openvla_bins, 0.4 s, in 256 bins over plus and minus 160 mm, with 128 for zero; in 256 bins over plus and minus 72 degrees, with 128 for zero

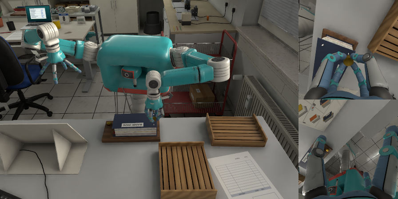R -438 -125 1104, 4 81 58, 0 -58 81, 126, tips 0 -72 124, 96 0 109, 0 72 124, -96 0 109. L 24 91 1099, 3 82 57, 92 20 -34, 19, tips 0 16 123, 15 0 123, 0 -16 123, -17 0 123. Base. Camera 1583, -2 -82 -57

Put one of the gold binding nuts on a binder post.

128 128 128 128 128 128 255 128 128 128 128 128 128 128 128 128 128 128 128 128 134 132 128 121 123 9 128 128 128 128 128 128 128 128 128 128 128 128 128 128 128
